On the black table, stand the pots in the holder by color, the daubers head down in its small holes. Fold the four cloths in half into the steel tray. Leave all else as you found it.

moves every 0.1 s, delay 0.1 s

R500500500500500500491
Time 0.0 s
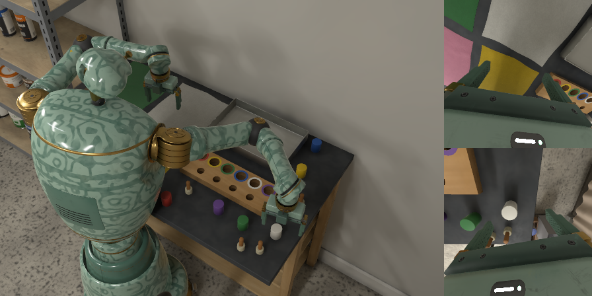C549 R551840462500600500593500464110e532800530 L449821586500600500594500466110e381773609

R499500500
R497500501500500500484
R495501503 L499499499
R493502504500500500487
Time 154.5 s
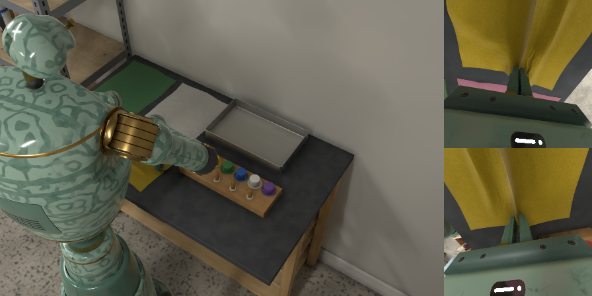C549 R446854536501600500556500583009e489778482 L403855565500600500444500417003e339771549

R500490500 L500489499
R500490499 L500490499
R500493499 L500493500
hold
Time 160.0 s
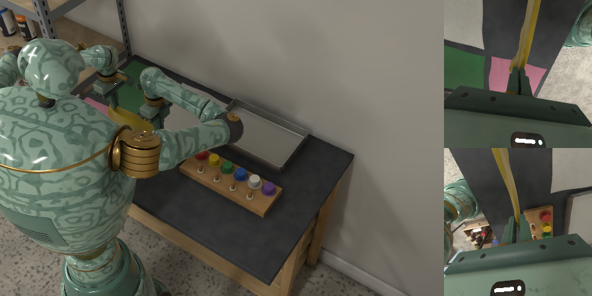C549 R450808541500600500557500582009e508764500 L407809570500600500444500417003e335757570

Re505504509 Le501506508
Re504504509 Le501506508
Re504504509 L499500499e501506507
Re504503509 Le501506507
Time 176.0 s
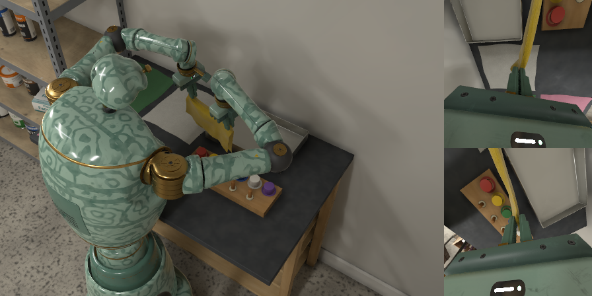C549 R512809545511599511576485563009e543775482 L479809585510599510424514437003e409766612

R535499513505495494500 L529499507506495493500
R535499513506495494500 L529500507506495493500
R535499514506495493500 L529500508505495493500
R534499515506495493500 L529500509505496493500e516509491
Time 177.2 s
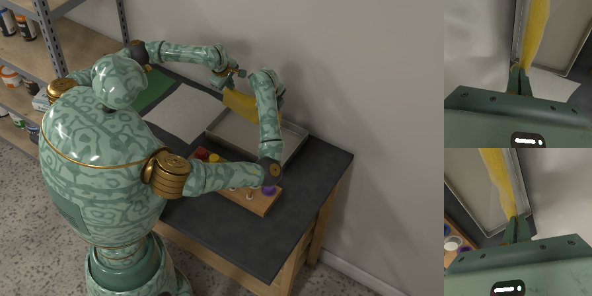C549 R554809567528590535556456570006e538796484 L513810599527590535444544430003e429772599

R528500523506496495500 L526501517506496495500
R528501523507496495500 L525501517506497494500
R526503521507496495500 L523504515506497495500
R522505519506497495500 L520507512505497495500
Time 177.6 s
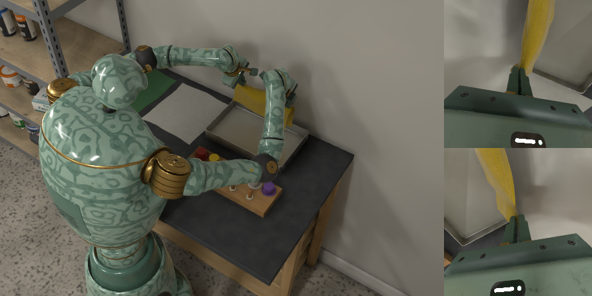C549 R566810576530585543550447569006e536797489 L524811606531585544450553432003e436773593

R515509514 L515511509
R509512510 L510514508
R504513506 L505514506
R502512504 L502512503
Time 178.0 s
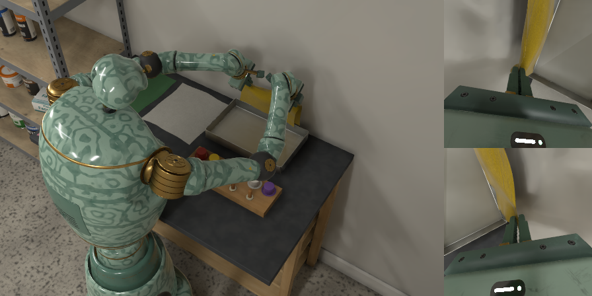C549 R572815581532582547547443568006e534798492 L530816610532582547453557432003e440775588

R500509502 L501510501
R500507501 L500507501
L500503500
hold
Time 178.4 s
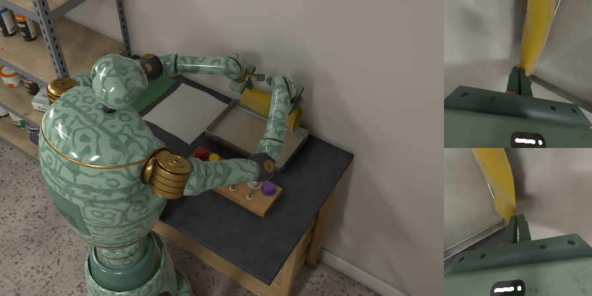C549 R573819582533582547547443568006e533800492 L530820611532582547453557433003e440778587

hold
R499499500
hold
hold
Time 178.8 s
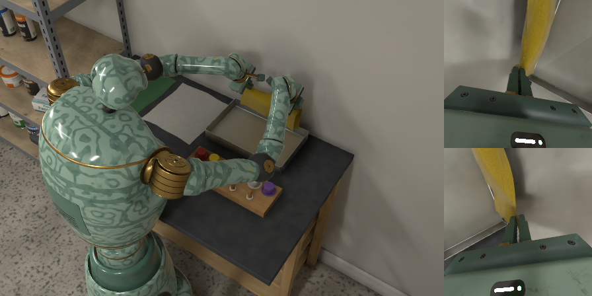C549 R573819582533582547547443568006e533800492 L530820611532582547453557432003e440778587

hold
hold
hold
hold
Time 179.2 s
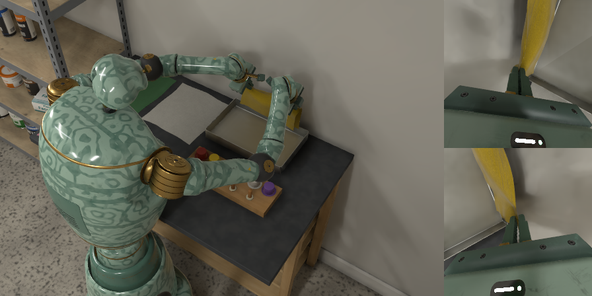C549 R573819582533582547547443568006e533800492 L531820611532582547453557432003e440778587

hold
R499501498 L499500498
R498502497 L498502497
R497504496 L496504496
R496505495500499500500 L495506495
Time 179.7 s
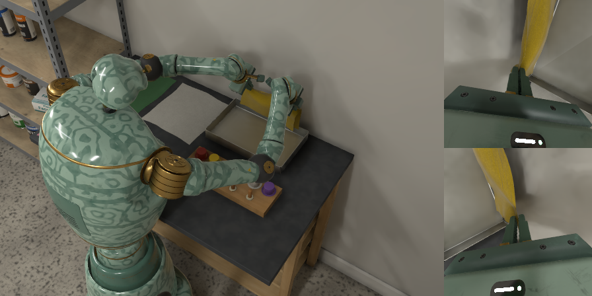C549 R572820581533582547546443568006e533800491 L530820610533582547453557432003e440778587

R495507494 L495507493500499500500
R495508492 L495508492
R494510491 L494509491
R493511490 L493511491
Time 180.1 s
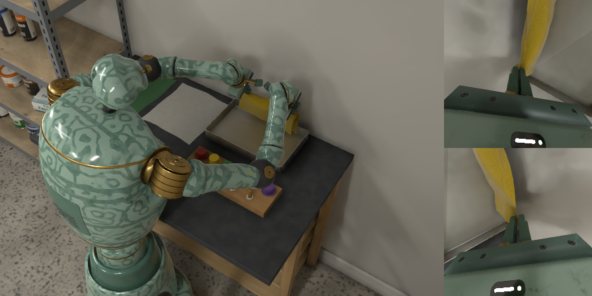C549 R570823578532582547546443568006e533803488 L528824607532582547454557432003e439780588

R493511490e497513489 L492511490
R492511490 L492511490
R492511490 L493510490
R493510490 L493511490
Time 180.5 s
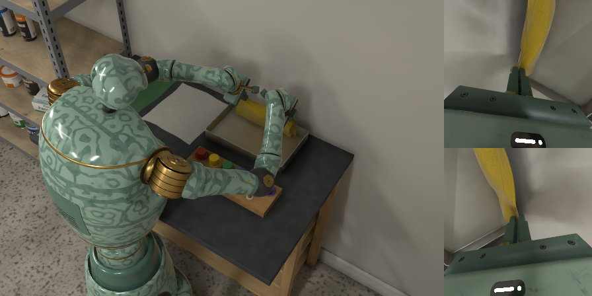C549 R567828575532582547546443568006e533808484 L525828603532582547454557432003e437783590

R493510490 L493511489
R493511489 L492510490
R493511489 L492510490
R493510490 L493511490
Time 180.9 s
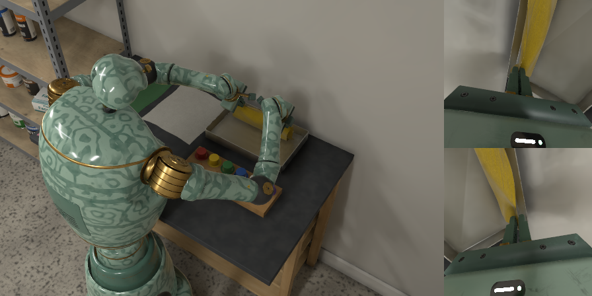C549 R565832570533582547546443568006e532811479 L522833599532582547454557432003e435787591

R492511491 L493511490
R493511490 L493511490
R493511490 L493512491
R493511490 L493512491
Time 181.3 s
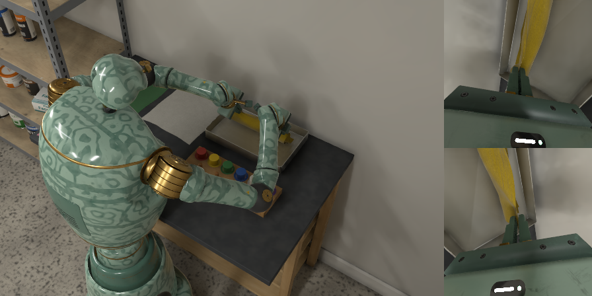C549 R562837566533582547546443568006e532814473 L519838595532582547454557432003e433790592

R493512490500500501500 L494511491
R493512491 L494511490e499503500
R494512491 L493512490
R494512491 L493512491
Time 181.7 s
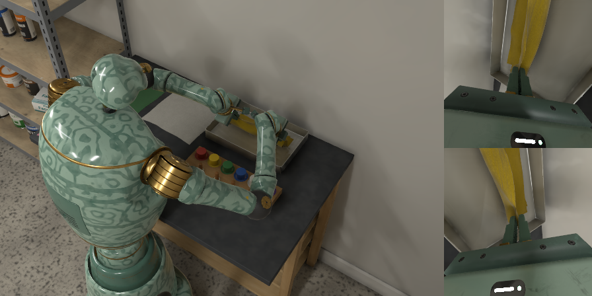C549 R559842563532582547546443568006e531817469 L517843591532582547454558432003e433792592

R494511491 L493512492
R494511491 L494511492
R494510492 L495510492
R494510493 L495510493
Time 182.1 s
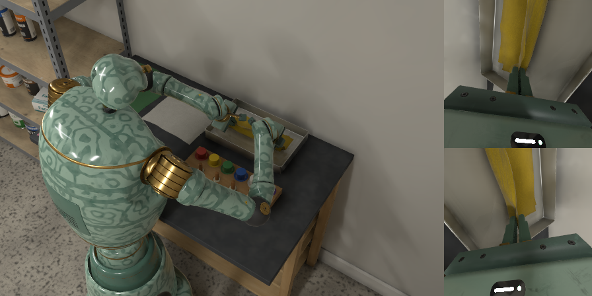C549 R557847559532582547546443568006e529819464 L514848588532582547454557432003e431795592

R495508494 L495508494
R496507494 L496507495
R497505496 L497505496
R497505497 L498504496
